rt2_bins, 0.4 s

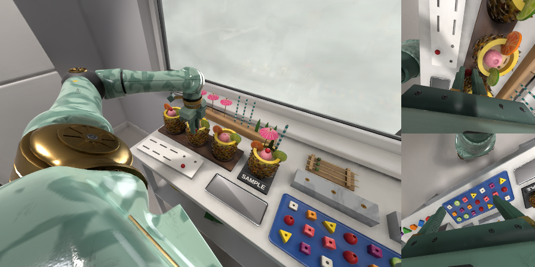R 375 -165 251, 0 1 -100, 0 100 1, 110. L 389 459 153, 5 1 -100, 95 32 5, 17. Base. Head 52 42. Camera 108 65 569, 46 58 -67, 78 -62 0

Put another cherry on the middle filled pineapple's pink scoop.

0 128 128 128 128 128 128 0 156 163 146 128 128 121 221 128 128 128 128 128
